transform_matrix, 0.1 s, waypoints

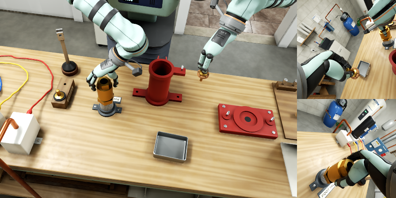R 550 -46 140, 0 -1 -100, 34 -94 1, 57, tips 12 4 104, 18 74 105, 3 74 105. L 550 253 302, 0 -1 -100, -88 48 0, 6, tips 13 -30 104, 18 -49 105, 3 -47 105. Base. Camera 1055 132 803, -59 -3 -81, -14 99 7
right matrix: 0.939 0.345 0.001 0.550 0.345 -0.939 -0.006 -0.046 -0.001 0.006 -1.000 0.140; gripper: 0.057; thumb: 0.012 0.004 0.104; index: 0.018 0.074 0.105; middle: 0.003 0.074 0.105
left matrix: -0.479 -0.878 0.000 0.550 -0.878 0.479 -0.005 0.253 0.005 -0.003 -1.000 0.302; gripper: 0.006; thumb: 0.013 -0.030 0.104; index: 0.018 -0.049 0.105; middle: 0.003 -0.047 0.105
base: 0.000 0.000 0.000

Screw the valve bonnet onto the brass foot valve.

right matrix: 0.525 0.851 -0.003 0.550 0.851 -0.525 -0.002 -0.046 -0.003 -0.002 -1.000 0.140
left matrix: -0.486 -0.874 -0.005 0.551 -0.874 0.486 -0.003 0.253 0.005 0.003 -1.000 0.302; gripper: 0.000; thumb: 0.013 -0.037 0.102; index: 0.018 -0.045 0.104; middle: 0.004 -0.044 0.103
